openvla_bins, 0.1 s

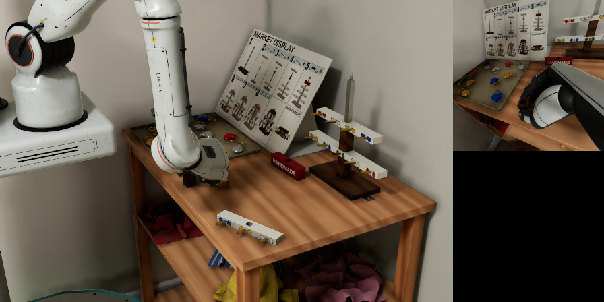R -94 48 1515, -36 40 84, 85 -23 47, 21, tips 21 45 176, 33 87 178, 9 88 178, -14 58 85, -30 57 77. Camera 726, -1 -91 -42

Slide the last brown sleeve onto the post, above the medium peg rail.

131 123 125 128 128 128 12 128 128 128 128 128 128 128 128 128 128 128 127 128 128 127
